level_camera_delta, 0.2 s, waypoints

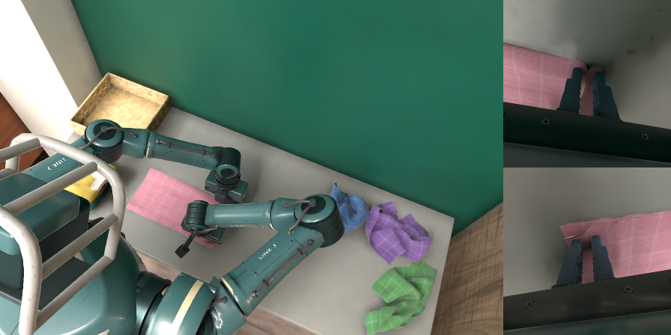R -71 1116 393, 5 99 13, -93 0 37, 13. L -26 1116 488, -4 99 -13, 92 -1 -39, 15. Base. Camera 1911, 4 88 48, 100 -5 0

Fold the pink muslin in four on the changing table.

R497502501500500500498 L495503502500499500495
